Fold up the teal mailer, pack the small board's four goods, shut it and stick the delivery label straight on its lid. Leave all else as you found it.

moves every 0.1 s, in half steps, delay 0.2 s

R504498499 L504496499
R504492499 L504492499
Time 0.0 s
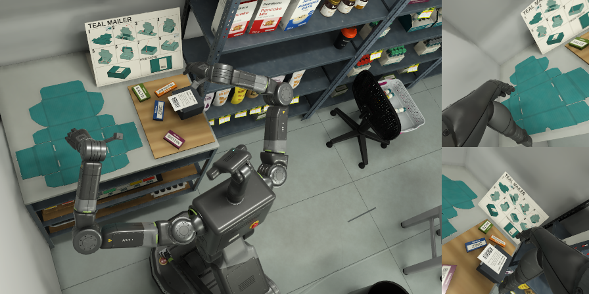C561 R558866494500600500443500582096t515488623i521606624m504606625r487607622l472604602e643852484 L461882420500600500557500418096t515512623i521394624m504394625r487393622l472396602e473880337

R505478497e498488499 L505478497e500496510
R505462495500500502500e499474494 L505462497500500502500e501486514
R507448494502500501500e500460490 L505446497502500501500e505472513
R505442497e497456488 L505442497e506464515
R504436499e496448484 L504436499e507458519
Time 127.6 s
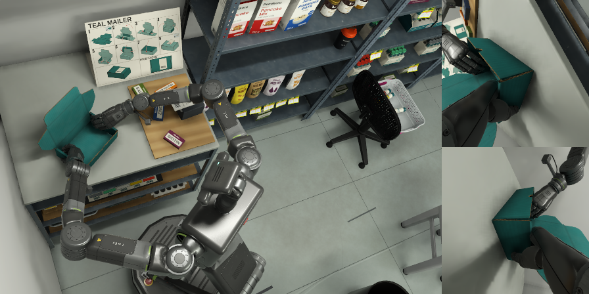C561 R467931475436570531449492414005t514550623i521570624m504570624r487571621l472572609e580866484 L436931425427566516451466420005t511449623i521428624m503431625r488435621l472432609e467860328

Rt504512495i500498499m500496499r500499500l500499500
R502530500t504512496i500499500
R502530500t504511496
Rm500496499r500499500l500499500
hold
hold
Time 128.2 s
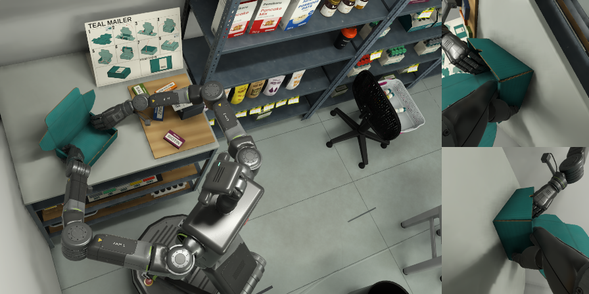C561 R467932475437571530449491415005t512550623i521570625m504570625r487571621l472573609e579868483 L436931425427566516451466420005t511449623i521428624m503431625r488435621l472432609e467860328

Rl500499500 L498502500500500500500
R501528498504498501500 Lt499469481
hold
hold
L498500500500500500500
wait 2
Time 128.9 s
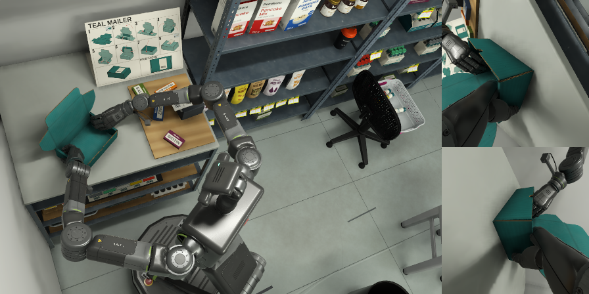C561 R467932475437571530449491415005t512549623i521570625m504570625r487572621l472573609e579868483 L436931425427566517451467419005t511450623i521428624m504431625r488435621l472432609e467860328

hold
R501526498t503507498i500499500m500497500r500499500 L495504497494500501500t499477487i500513497m501506498
R501524498t501502499i500499500m500499500l500499500 L495504495492500502500t499493497i500504499m500502499r500501500
R500522498t500499500i500501500m500501500r500501500l500501500 L494504493t500501500i500499500m500499500r500499500l500499500
R500518500t500499500i500502500m500501500r500502500l500502500 Lt499501500i500499500m500499500r500498500l500498500
R502516500t500498500i500503500m500502500r500503500l500503500 L495504495496498501500t499502499i500499500m500498500r500497500l500497500
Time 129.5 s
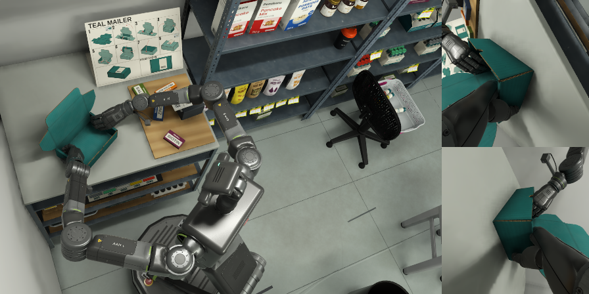C561 R467932475437571530449491415006t512549623i521570625m504570625r487572622l472573609e579868483 L436931425427567517451467419006t512450623i520428624m504431625r488435621l472432609e467860328

R502514500t500498500i500503500m500503500r500503500l500503500 Lt500502500i500499500m500498500r500497500l500497500
R502510500t501490500i500506500m500506500r500506500l500506500 L495500497t500510500i501494500m500494500r500494500l500494500
R502506500t502477501i500512500m500512500r500511500l500510500 L495494497500500500500t502523502i501486501m500488500r500489500l500491500
R501492498t502470501i500517500m500516500r500515500l500513500 L499462496503500497500t503527501i501482501m501487500r500490500l500490500
R501476498t502475501i500512500m500511500r500511500 L503430495508500492500t503521501i501481501m501494500r500494500l500494500
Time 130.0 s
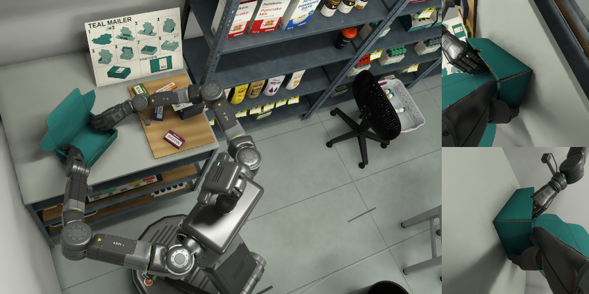C561 R467932475437572530449491414012t512546623i521573625m504573625r487575622l472576609e579867484 L436931424427567515452465420012t511453623i520425624m503428625r487431622l472429609e467859328

R503460497502500501500i500505500m500504500r500504500l500503500 L509424494516500482500t502512500i501493500m500501500r500499500l500499500
R507452494500500500500t501494500i500498500m500498500r500498500l500499500 L514440488522500474500i500504500m500504500r500502500l500503500
R510454491499500496500i500496500m500496500r500496500l500497500 L515454486525500469500i500509500m500505500
R514456488497500495500i500496500m500496500r500496500l500496500 L513458484525498469500i499508500m500505500
R514456490497500495500i500496500m500496500r500496500l499498500 L512458481523494467500i500506500m500504500
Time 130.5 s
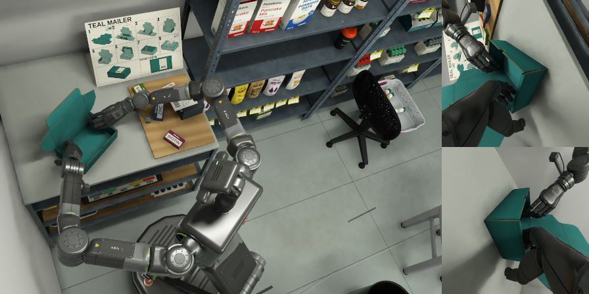C561 R467925475437571531449492414058t514514625i521588625m504587625r487589622l472589609e580861485 L437919423435573522448478417054t514481624i522407625m504418625r487422622l472420609e466855320

R516456492497500495500i500496500m500496500r500495500l500497500 L508460473518490467500i500505500m500503500
R517456494497500495500i500496500 L503462462512486466500i500505500e503500454
R518458498496500493500 L498466453506480466500i500505500
R521460501496500493500l500499500 L495466448502476467500i500505500
R522460507497500495500 L493470446499474469500i500504500
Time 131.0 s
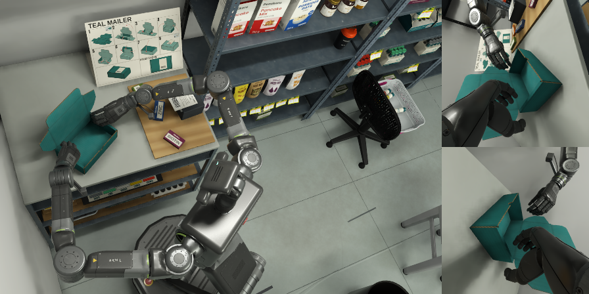C561 R471915473440574529449492414053t515514625i521582625m504581625r487582622l472584609e582850485 L440910418455584532452507413047t515482624i521417625m504424625r487423622l472422609e466857308

R526464514497500495500 L490470445497474470500i500503500
R525466518497500495500 L493472446495474470500i500502500
R526468522497500495500 L492470444494474468500
R526470522 L492472442494474468500e510482465
R529470524499500496500 L490472443496474468500e510480467
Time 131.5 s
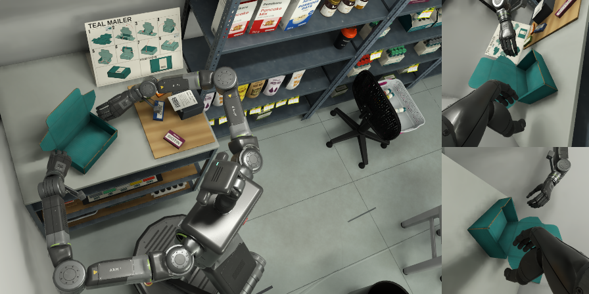C561 R476906475444578527448492415052t515514625i521581625m504581625r487581622l473583609e587843486 L438902404473594523475517405044t515482624i521423625m504424625r487423622l472422609e468854298

R526474522499500494500 L491474447497474472500e509484471
R518482514 L495480464498482482500
R508494506
R502498500
hold
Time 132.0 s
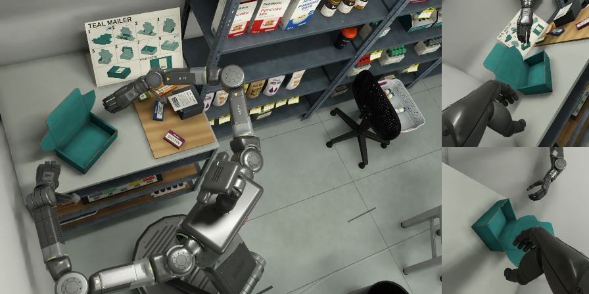C561 R482900480447581525448493415052t515514625i521581625m504581625r487581622l473583609e593840487 L437897391493598517500517401044t515482624i521424625m504424625r487423622l472422609e470850289

hold
hold
hold
L503496497
L505496495
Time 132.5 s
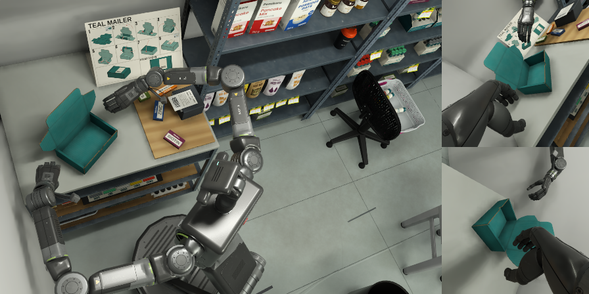C561 R482900480447581525448493415052t515514625i521581625m504581625r487581622l473583609e593840487 L437897391493598516501516401044t515482624i521424625m504424625r487423622l472422609e470850289

hold
hold
hold
R525494492492510492500
R546490486483522484500
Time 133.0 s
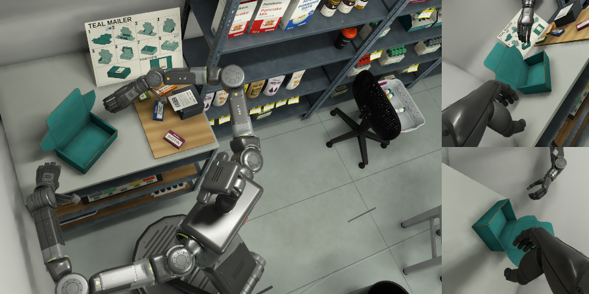C561 R482900480447581525448493415052t515514625i521581625m504581625r487581622l473583609e593840487 L437896391493598516501516401044t515482624i521424625m504424625r487423622l472422609e470850289

R560484483478528479500
R560486485478528477500e533462494
R558488485480528476500e534478498
R558490485480528476500e537486499 L502498500
R558488485480528476500e541490500
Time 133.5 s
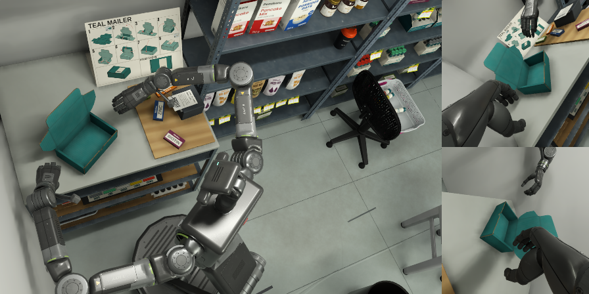C561 R493898477462590522434490426052t515514625i521581625m504581625r487581622l473583609e599832486 L437896391493598516500516401044t515482624i521424625m504424625r487423622l472422609e470850289

R558488485478528477500e539496500
R556488486478528477500e540504502
R558490485478530477500e540512504
R556488486480528476500e538510503
R554490486482526478500e533512502
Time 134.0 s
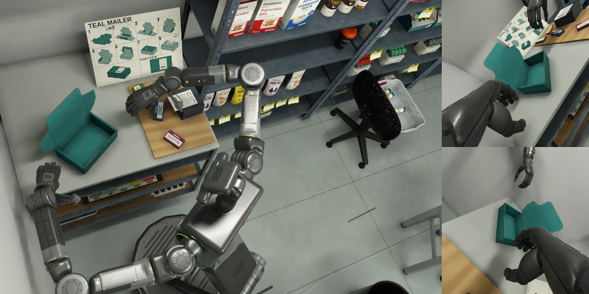C561 R509896473487599509415493448052t515514625i521581625m504581625r487581622l473583609e609831486 L437896391493598516500516401044t515482624i521424625m504424625r487423622l472422609e470850289

R536494489488518484500
hold
hold
hold
hold
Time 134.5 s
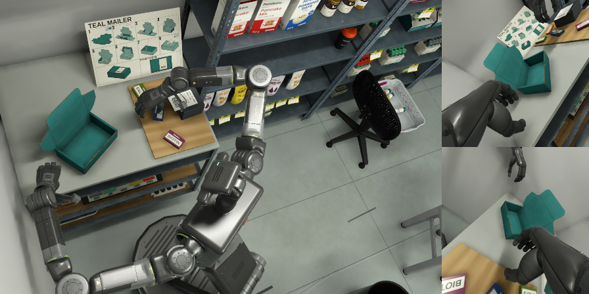C561 R518895471500600500407500462052t515514625i521581625m504581625r487581622l473583609e616833486 L437896391493598516500516401044t515482624i521424625m504424625r487423622l472422609e470850289

R502496500
R501496498499498502500
R498494492497498505500
R492494485496494507500
R486488479493492512500
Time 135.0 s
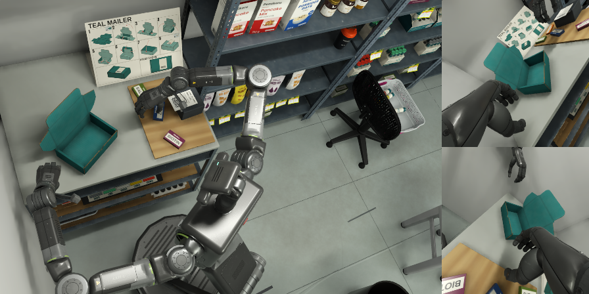C561 R518895470499600499408499461052t515514625i521581625m504581625r487581622l473583609e616833486 L437896391493598516500516401044t515482624i521424625m504424625r487423622l472422609e470850289

R483486473490490517500e499508502
R480480468489488521500e499510502
R475474465488486526500e499516504
R470468464485488531500e497520505
R468462465484490535500e503522505
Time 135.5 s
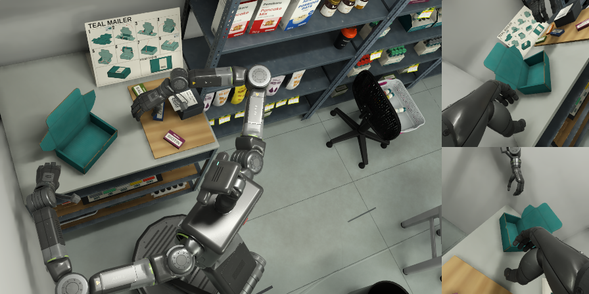C561 R514892465489599493411487456052t515514625i521581625m504581625r487581622l473583609e616835487 L437896391493598516500516401044t515482624i521424625m504424625r487423622l472422609e470850289

R466458469485492537500e503522505
R463452474486496541500e501526506
R461448485488502542500e503526505
R464446495488508544500e507526504
R465446507490514542500e507528504
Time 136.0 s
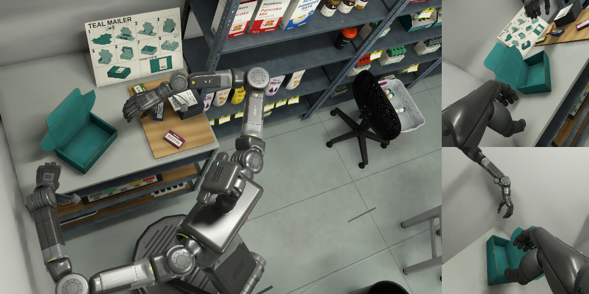C561 R503881456458588478425453453052t515514625i521581625m504581625r487581622l473583609e616840488 L437896391493598516500516401044t515482624i521424625m504424625r487423622l472422609e470850289

R466450521493520539500e507530504
R470458536496526534500e507534504
R477468549499532527500e513532503
R484482558501538518500e513530501
R491496564502540510500
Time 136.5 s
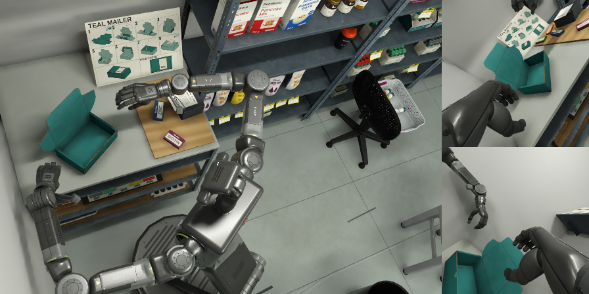C561 R493869462429569483439428467052t515514625i521581625m504581625r487581622l473583609e618847489 L437896391493598516500516401044t515482624i521424625m504424625r487423622l472422609e470850289

R500514566504538501500
R510530565506536490500e512506499
R521546559507532480500
R533562547509526469500
R542564537509518463500e516494498
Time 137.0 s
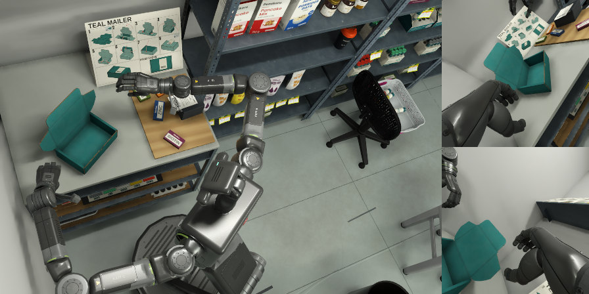C561 R492872479427568509432428486052t515514625i521581625m504581625r487581622l473583609e621851489 L437896391493598516501516401044t515482624i521424625m504424625r487423622l472422609e470850289

R554568528510510456500
R567574514510500450500
R576568499512492448500
R578558480508482449500e524522498
R580552467504472451500
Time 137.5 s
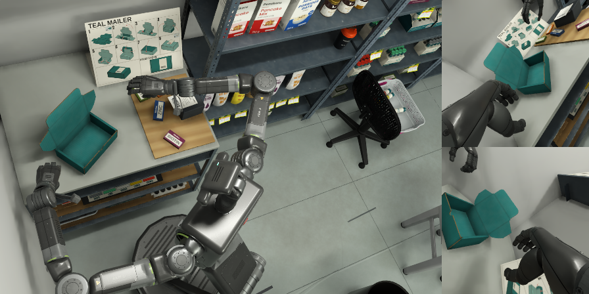C561 R506890487456587522410457489052t515514625i521581625m504581625r487581622l473583609e625847488 L437896391493598516500516401044t515482624i521424625m504424625r487423622l472422609e470850289

R583546461501464454500
R581530453498458461500
R578520448496456466500
R571512447493454473500
R567504448492454477500
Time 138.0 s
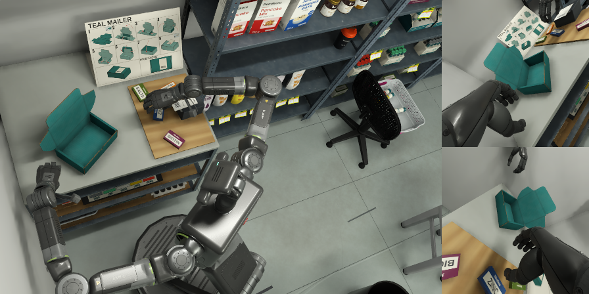C561 R527902478486598516408493462052t515514625i521581625m504581625r487581622l473583609e632850486 L437896391493598516500516401044t515482624i521424625m504424625r487423622l472422609e470850289

R562498451491454482500
R555494457490458486500
R548492463489462490500
R543490466490466494500
R536490472491472496500
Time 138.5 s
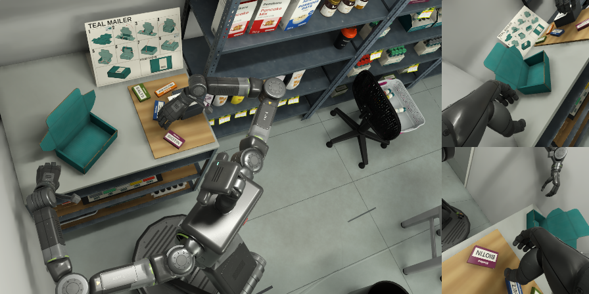C561 R543903466498600507428503430052t515514625i521581625m504581625r487581622l473583609e636852485 L437896391493598516500516401044t515482624i521424625m504424625r487423622l472422609e470850289

R528490479493478498500
R519492485496484499500
R510496489498490499500
R505498495
hold
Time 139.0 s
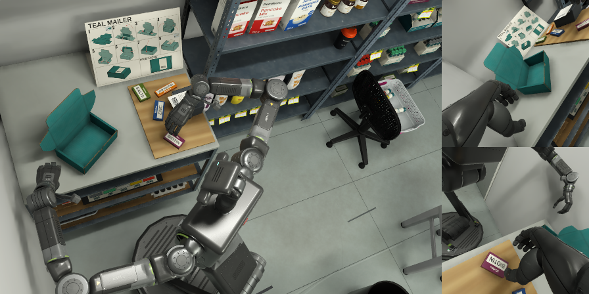C561 R550901460499600501444500417052t515514625i521581625m504581625r487581622l473583609e638853485 L437896391493598516500516401044t515482624i521424625m504424625r487423622l472422609e470850289

hold
hold
hold
R500498500
hold
hold
R500498500
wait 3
R500540500t500494500i500505500m500505500r500505500l500505500
R498580500t500490500i500509500m500509500r500509500l500508499
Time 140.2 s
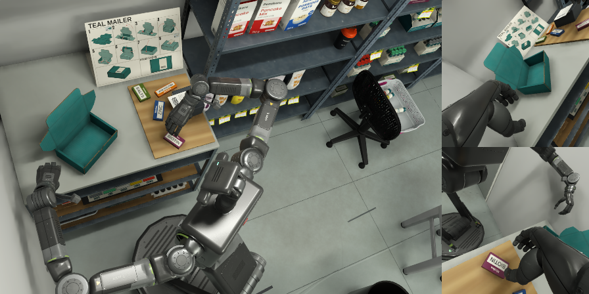C561 R551901460500600500445500416052t515514625i521581625m504581625r487581622l473583609e638853485 L437896391493598516500516401044t515482624i521424625m504424625r487423622l472422609e470850289

R500600500500498500500l500507499
R499590502
R500578502l500502500
R500562500
R501552498
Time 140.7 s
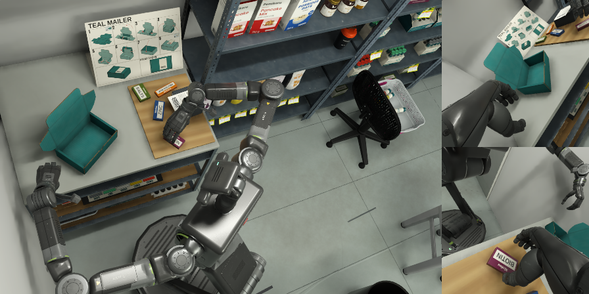C561 R550918460500600500446500416070t515504625i521589625m504589625r487590622l472591608e636856485 L437896391493598516500516401044t515482624i521424625m504424625r487423622l472422609e470850289

R501544498
R501528498
hold
hold
hold
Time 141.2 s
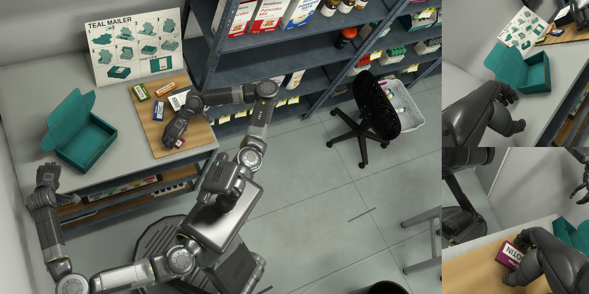C561 R550931460500600500446500416071t515504625i521590625m504590625r487590622l473590609e633858486 L437896391493598516500516401044t515482624i521424625m504424625r487423622l472422609e470850289

Rt500505500i500493500m500494500r500495500l500495500
Rt500510500i500487500m500489500r500489500l500489500
Rt500511500i500487500m500488500r500488500
Rt500511500i500488500m500488500r500488500l499494499
Rt500510500i500495500m500490500r500490500l499493499
Rt500497500i500501500m500495500r500495500l500495500
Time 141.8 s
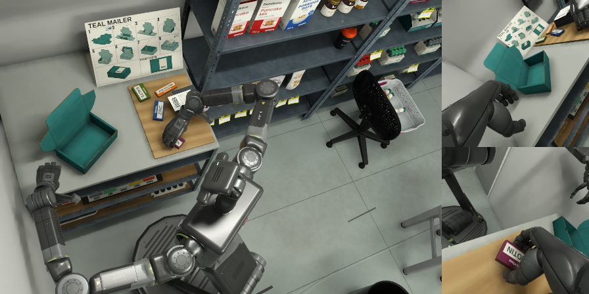C561 R550931460500600500446500416053t515512625i521579625m504580625r487581622l473580610e633858486 L437896391493598516500516401044t515482624i521424625m504424625r487423622l472422609e470850289

Rt500507499i500498499m501500499r500499500l500495500
Rt501516498i500493499m501499499r500498499
Rt501525495i499489498m501497498
Rt501522496r501497499
Rt500522496i499486498m500492499l500497500
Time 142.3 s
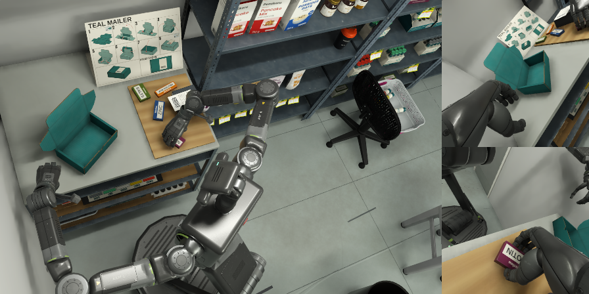C561 R550931460500600500446500416046t515514625i521575625m504576625r487575622l473573609e633858486 L437896391493598516500516401044t515482624i521424625m504424625r487423622l472422609e470850289

Rm500492499
Ri500486498
hold
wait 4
R500474500e502490500
R500430500e514482497
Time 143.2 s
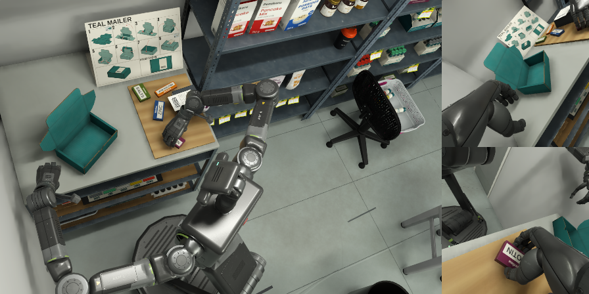C561 R550931460500600500446500416044t516516625i521575625m504575626r488575622l473570609e633858486 L437896391493598516500516401044t515482624i521424625m504424625r487423622l472422609e470850289

R495392497500502500500e517480494
R485382491500508500500e508480498
R464404486500518500500e485478506
R435440481498530500500e457478509
R416472478498538499500e440478515
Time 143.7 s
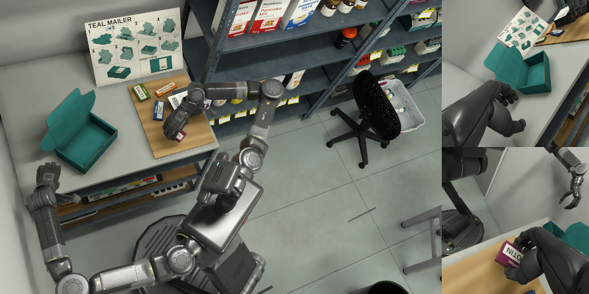C561 R548911460500600500443500418044t516516625i521575625m504575626r488575621l473570609e636855486 L438896391493598516500516401044t515482624i521424625m504424625r487423622l472422609e470850289

R407490476500540500500t499522495r500498500e427474514
R407496474500540500500
R411498473500542502500
R411498473500542502500
R411496473500542502500
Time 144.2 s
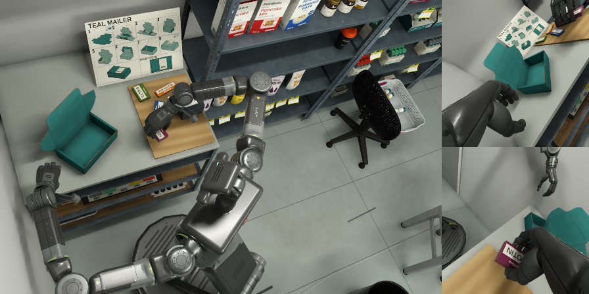C561 R529906455501600500422500437044t515516624i521574625m504575626r488575622l473570609e621849489 L437896391493598516501516401044t515482624i521424625m504424625r487423622l472422609e470850289

R409498473500542502500
R411498473500540502500
R411498473500540502500e402470479
R411498473500542502500e401474473
R411498475500542502500e401476467
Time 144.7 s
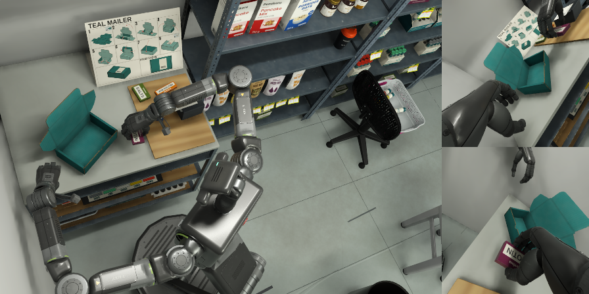C561 R507906449501600500405500469044t514515624i521574625m504575626r488575622l473570609e599842488 L437896391493598516501516401044t515482624i521424625m504424625r487423622l472422609e470850289

R412498477500542502500
R412498477502542501500
R409500475502542500500t502522496
R411500475500542500500
R411498475500540502500
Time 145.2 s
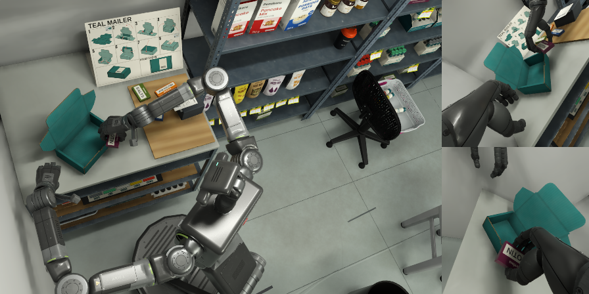C561 R482906442500600500400500508044t514515624i521574625m504575626r488575622l473570609e575837480 L437896391493598516501516401044t515482624i521424625m504424625r487423622l472422609e470850289

R411498475500542502500e410506430
R412502477502542501500e415508423
R422524478502536501500e418522422
R438558483500528502500e433544432
R463592491500520500500e449562451
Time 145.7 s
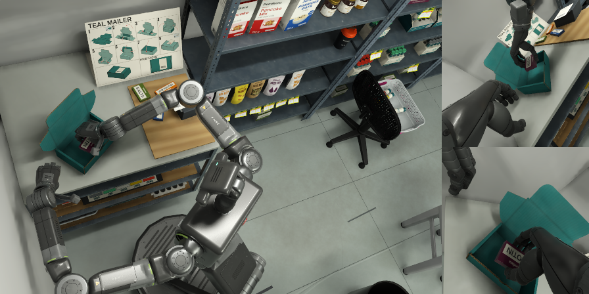C561 R461906436500600499408501539044t515515624i521574625m504575626r488575622l473570609e552838464 L437896391493598516501516401044t515482624i521424625m504424625r487423622l472422609e470850289

R485608500e470564472
R500602502
R505580503
R504546501
R504520499
